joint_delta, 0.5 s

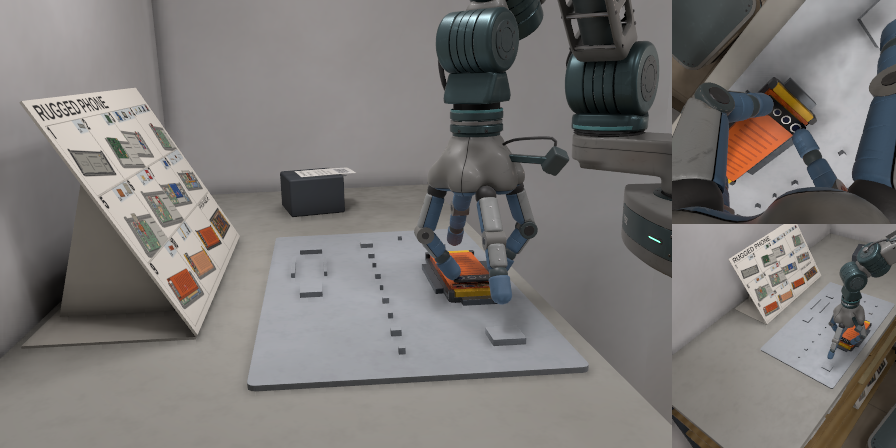R joints 47 -99 29 101 0 50 45, 424 192 45, 0 0 -100, 99 12 0, 35, tips 0 -28 157, 112 0 148, 0 26 156, -111 0 148. Torso joints 537. Camera 524 933 286, 9 -97 -24, -100 -8 -4

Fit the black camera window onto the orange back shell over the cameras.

R499504515503497482498498t500501500i500500499m500499499r500500500
